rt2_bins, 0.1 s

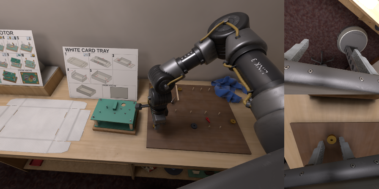R 437 -188 49, 0 0 -100, 99 -13 0, 38. L 295 459 312, 0 0 -100, 0 -100 0, 110. Base. Head -17 48. Camera 125 -23 652, 64 -19 -75, -29 -96 0

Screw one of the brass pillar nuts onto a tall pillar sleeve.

0 128 128 123 128 128 128 168 128 128 128 128 128 128 0 128 128 128 128 128
